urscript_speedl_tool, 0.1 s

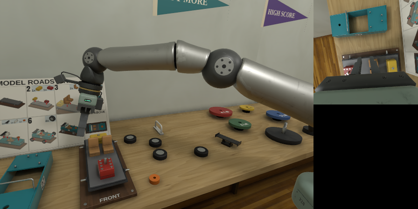R -229 259 509, -21 96 -21, -33 13 93, 24. Base. Camera 1250, 1 31 95, 100 -3 0

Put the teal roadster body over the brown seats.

speedl(in_tool([0.154, -0.152, 0.189, 0.61, 0.83, 0.32]), a=5)
rq_move(199)
set_base([0.000, 0.000, 0.00])
